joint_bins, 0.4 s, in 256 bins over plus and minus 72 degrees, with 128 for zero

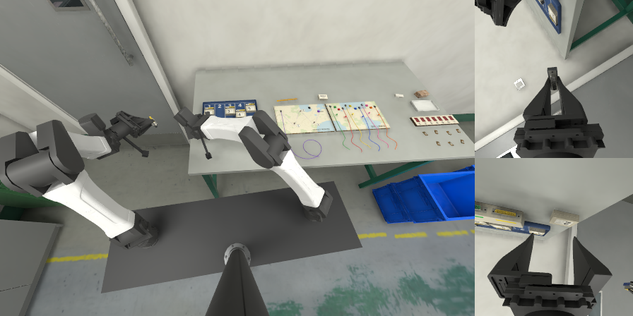R joints 49 53 68 18 121 29, 504 98 60, 75 7 -65, -13 99 -4, 75. L joints -20 27 124 -37 36 46, 524 305 143, 79 -57 -24, 7 46 -89, 15. Camera 16 -9 706, 44 -6 -89, -14 -99 0

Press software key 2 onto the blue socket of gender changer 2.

129 152 85 156 136 147 253 126 129 126 128 128 128 17
